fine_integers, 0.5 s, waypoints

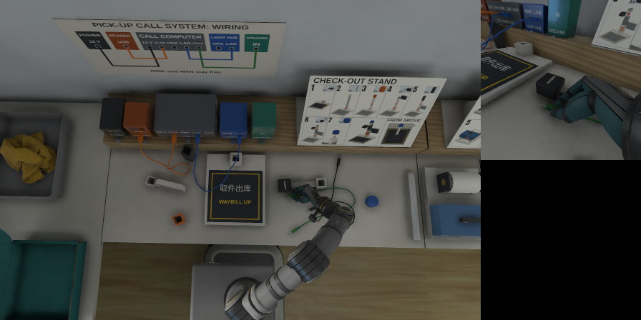R 427 -186 12, -8 60 -80, 99 13 0, 0, tips 13 31 104, 13 48 105, 5 37 55. Base. Camera 272 22 1314, 22 0 -98, 1 -100 0
42657,-18579,1219,-17099,-19503,-5767,0,1281,3062,10415,1333,4836,10513,522,3669,5537,0,0,0

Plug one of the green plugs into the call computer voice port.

42784,-19366,3663,-17662,-19086,-5951,0,1448,3963,10094,1489,4026,10213,523,3785,5287,-2,-6,-1
